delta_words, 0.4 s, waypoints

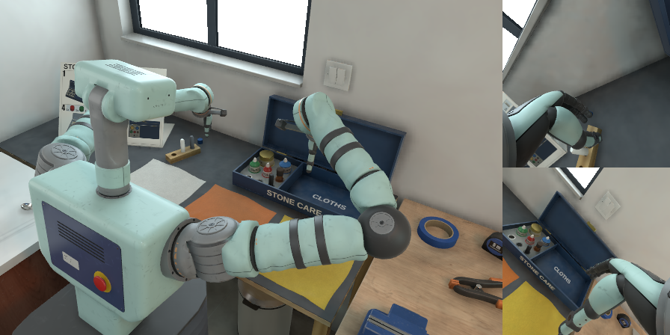R 185 563 843, 0 100 0, 54 0 84, 81, tips 13 -10 103, 18 89 104, 3 90 105. L -135 721 1246, 1 100 1, 1 1 -100, 28, tips 12 -19 105, 17 -60 106, 3 -60 106. Base. Camera 849, 2 57 82, 100 -3 0

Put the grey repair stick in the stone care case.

R right 0 tipaway 0 L left 52 down 9 away 43 ccw 2 tipleft 1 open 1t500500500i500500500m500500500
